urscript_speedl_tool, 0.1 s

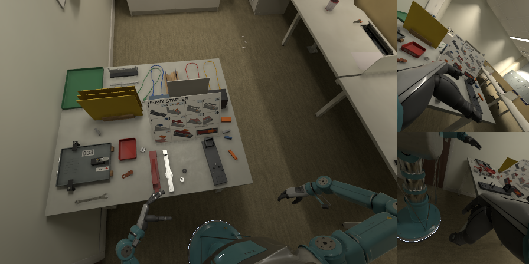R 529 1061 89, -7 94 -33, -98 0 21, 40, tips 15 9 124, 15 84 125, 7 44 74. L -105 914 56, 93 15 34, 35 -9 -93, 96, tips 15 12 123, 21 -106 124, 4 -106 125. Base. Camera 1966, 4 91 42, 100 -5 0

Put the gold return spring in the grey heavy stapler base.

speedl(in_tool([0.000, 0.000, 0.000, 0.00, 0.00, 0.00]), a=5) # right
rq_move(149) # right
set_thumb([0.000, 0.000, 0.000]) # right
set_index([0.000, 0.000, 0.000]) # right
set_middle([0.000, 0.000, 0.000]) # right
speedl(in_tool([0.000, 0.000, 0.000, 0.00, 0.00, 0.00]), a=5) # left
rq_move(0) # left
set_thumb([0.000, 0.000, 0.000]) # left
set_index([0.000, 0.000, 0.000]) # left
set_middle([0.000, 0.000, 0.000]) # left
set_base([-0.067, 0.018, 0.00])
